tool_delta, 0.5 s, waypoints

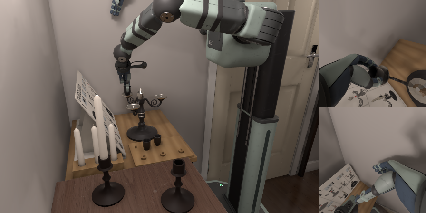R -196 -24 1071, -25 89 -39, -36 28 89, 81, tips 13 -10 103, 18 89 104, 3 90 105, -11 90 102. L -151 315 990, 1 100 0, 19 0 -98, 29, tips 13 -18 104, 20 -60 105, 5 -61 105, -8 -34 50. Base. Camera 515, 0 38 93, 100 1 0

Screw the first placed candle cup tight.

R500501500500500500500 L500500499500500370502t500500500i500499500m500499500r500500506 B500500500
